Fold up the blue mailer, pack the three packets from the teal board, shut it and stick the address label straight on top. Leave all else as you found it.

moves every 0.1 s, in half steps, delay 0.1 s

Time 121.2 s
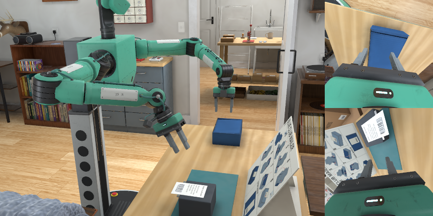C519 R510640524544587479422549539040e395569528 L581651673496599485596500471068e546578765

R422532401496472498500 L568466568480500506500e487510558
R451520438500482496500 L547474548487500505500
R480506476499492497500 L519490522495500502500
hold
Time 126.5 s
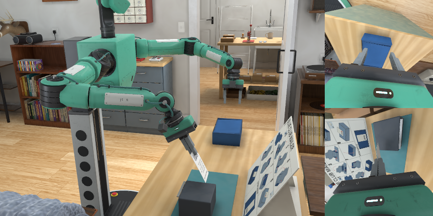C519 R526637522546587483415548520000e408580525 L591647683493597476596500471068e544580774

R544496621493490506500e576554497
R545496619492490503500e585548501
R545496619493492501500e592550506
R545498619493494497500e591556513
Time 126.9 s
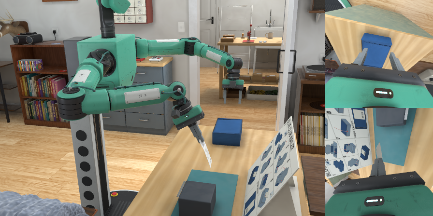C519 R535636547544588481412547511000e425590526 L591647683493597476596500471068e544580774

R545498619494496493500
R546500620495496487500
R545500619494498484500
R545502619495500482500
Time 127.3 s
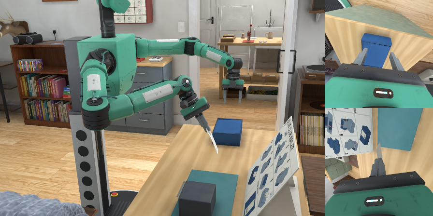C519 R544636569549585479415552507000e439599529 L591647683493597476596500471068e544579774

R546500620498500481500
R546502620498500481500
R545500619495500482500e600546561
R545504619496500480500e596542568
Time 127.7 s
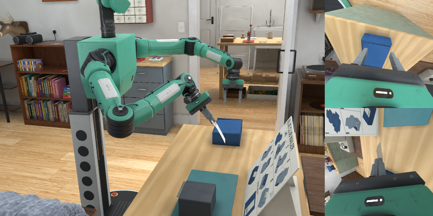C519 R555637598561576477423564506000e464613542 L591647683493597476596500471068e544579774

R545508617498502479500
R544516617502504481500
R543522618505504480500
R543526614505506478500
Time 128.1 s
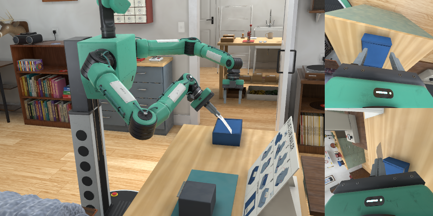C519 R564639623571566475433574507000e481623560 L591647683493597475596500471068e544579774

R543528614508508477500
R545530615508508477500
R540528606507506479500e541530593
R525516566
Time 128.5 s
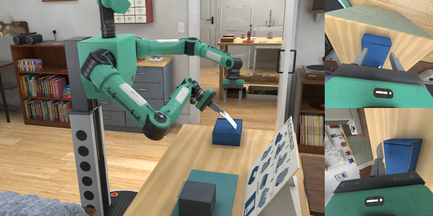C519 R573646648579556474446583515000e491632581 L591647683493597475596500471068e544579774

R508504521
R497500497501500498500
hold
hold
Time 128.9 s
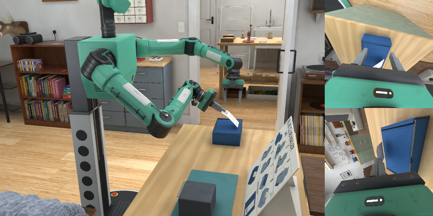C519 R575647653581553474450585516000e492633584 L591647683493597475596500471068e544579774

hold
hold
R499500497
R497500497
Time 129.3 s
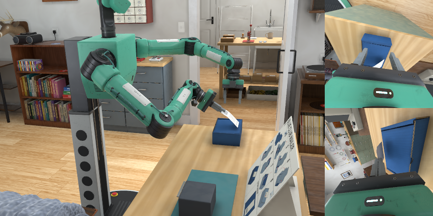C519 R575647653581553474450585516000e492633583 L591647683493597475596500471068e544579774

R497500497
hold
hold
R499510497500498500500
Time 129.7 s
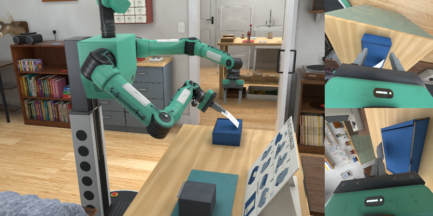C519 R575647653581553474450585516000e491633583 L591647683493597475596500471068e544579774

R500522496
R498522495
R496516498 L496500494500500500460
R492514503503498508500 L495508463505500498460
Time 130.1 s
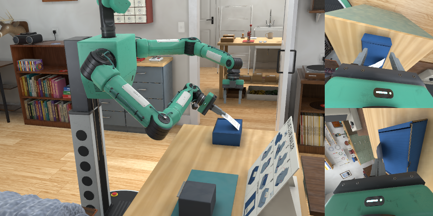C519 R576652652581553475449585516000e490634582 L591647683493597475596500471066e544579774

R487518505504500515500 L494520427513500495460
R484520501506500516500 L490526405516500494460
R484524501506500516500 L490526401516500494474e512504382
R486524502504500511500 L490526405516500494500e504504379
